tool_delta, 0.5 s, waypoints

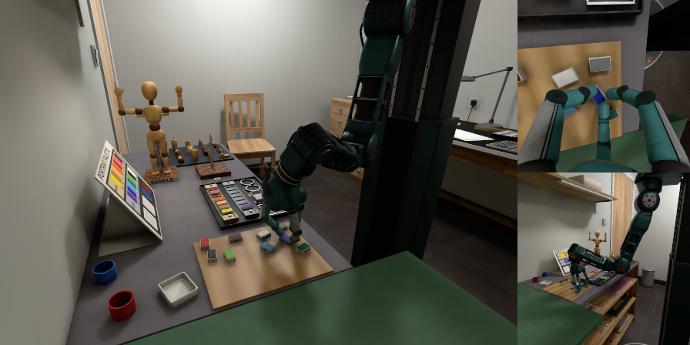R 71 382 575, 15 98 17, 97 -11 -22, 20, tips 0 -21 152, 11 7 148, -19 11 153. Base. Camera 1215, 0 37 93, 100 1 0

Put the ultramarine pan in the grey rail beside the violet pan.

R504501485504490510484t500508497i499499499m510494495 B500500500
